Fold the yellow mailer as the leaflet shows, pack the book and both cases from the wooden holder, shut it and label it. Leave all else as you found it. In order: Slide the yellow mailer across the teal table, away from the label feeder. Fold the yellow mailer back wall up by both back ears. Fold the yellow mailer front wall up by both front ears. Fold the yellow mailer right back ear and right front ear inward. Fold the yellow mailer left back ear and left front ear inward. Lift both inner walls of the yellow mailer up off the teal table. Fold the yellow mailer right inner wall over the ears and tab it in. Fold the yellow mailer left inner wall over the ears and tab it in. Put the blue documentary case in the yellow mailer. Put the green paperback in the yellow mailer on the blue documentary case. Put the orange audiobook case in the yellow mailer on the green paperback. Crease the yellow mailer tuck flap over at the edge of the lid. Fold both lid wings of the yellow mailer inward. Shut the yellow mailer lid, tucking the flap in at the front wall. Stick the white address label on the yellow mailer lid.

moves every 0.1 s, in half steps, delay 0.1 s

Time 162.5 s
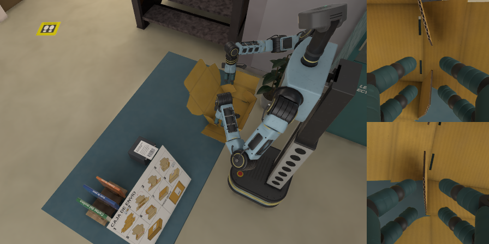C558 R563808516506599485471487405023t518480631i519520631m481520631r481480631e633766545 L545810443505600509452510413024t519520631i519480631m481480631r481520631e560771366

hold
hold
hold
hold
hold
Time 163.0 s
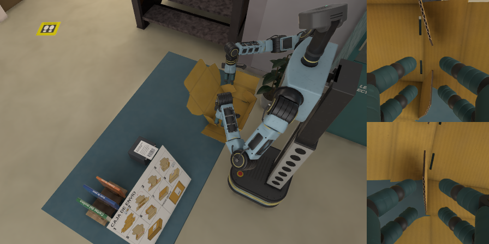C558 R563808516506599485471488405023t518480631i519520631m481520631r481480631e633766544 L546810443505599509452510413024t519520631i519480631m481480631r481520631e560771366

R504500500 L504498500
hold
hold
R503498499
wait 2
R503504503496494500500
R503514508490490503500t500501500i500499500
R504530506490488503500t500504499i500494498m500495499r500505499
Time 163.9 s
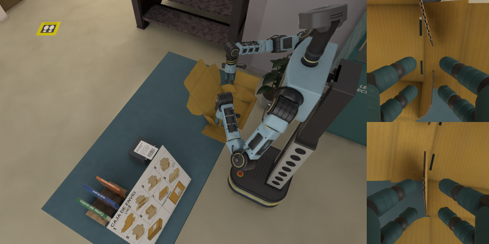C558 R563809516506599484473486405023t518480631i519519631m481520631r481480631e633766545 L546810443505599509452510413024t519520631i519480631m481480631r481520631e560771366

R504544501492490503500t500502500i500499500m500498500r500502500
R505556493t500504499i500494499m500495499r500506499
R504562489497496501500t500499501i500501501m500501501r500500501
R505558487m500501501
